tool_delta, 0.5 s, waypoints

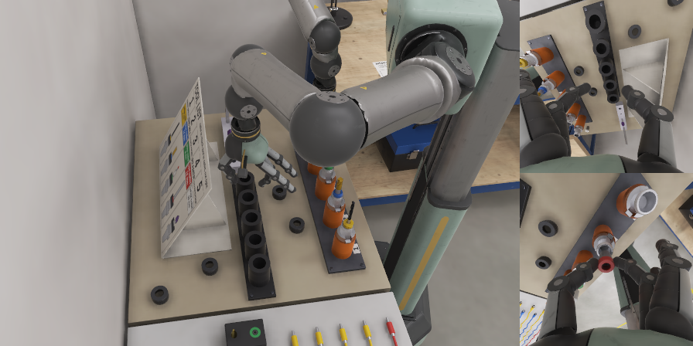R 181 921 992, 6 100 3, 62 -6 78, 19, tips 0 -20 145, 23 77 145, 0 17 146, -23 78 145. L -21 815 713, 2 100 0, -99 2 15, 46, tips 0 33 145, 23 -103 129, 0 -31 147, -23 -102 129. Base. Camera 1951, 1 74 67, 100 -1 0

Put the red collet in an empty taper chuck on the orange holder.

R501499527500500500486t500513495i500500500m500480492r500500500 L500500500500500500499t500500500i500500500m500500499r500500501 B500500500
